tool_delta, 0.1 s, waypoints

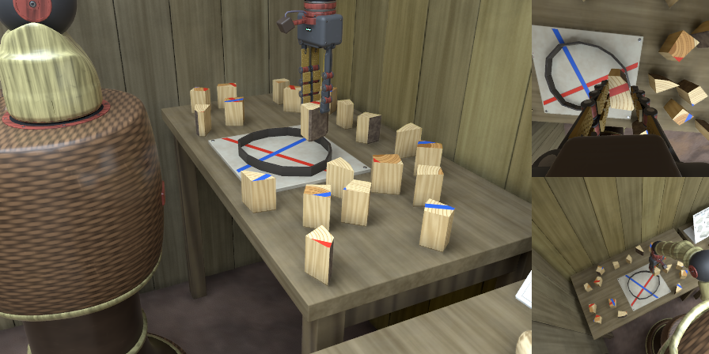R 106 327 1024, 1 100 0, 51 0 -86, 38. Base. Camera 497, -1 44 90, 100 1 0

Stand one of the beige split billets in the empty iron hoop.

R499499519500500500496 B501500500
